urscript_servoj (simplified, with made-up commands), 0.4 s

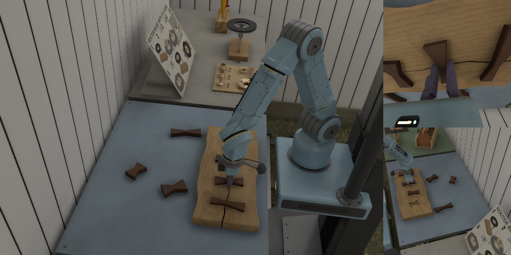R joints -35 22 9 123 -16 41 32, 360 269 48, 0 0 -100, -9 100 0, 16. Torso joints 459. Camera 388 1124 970, 9 -76 -64, -99 -14 3
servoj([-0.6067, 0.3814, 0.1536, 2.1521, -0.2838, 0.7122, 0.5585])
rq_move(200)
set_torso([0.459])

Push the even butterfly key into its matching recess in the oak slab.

servoj([-0.6066, 0.3818, 0.1536, 2.1527, -0.2836, 0.7109, 0.5590])
rq_move(118)
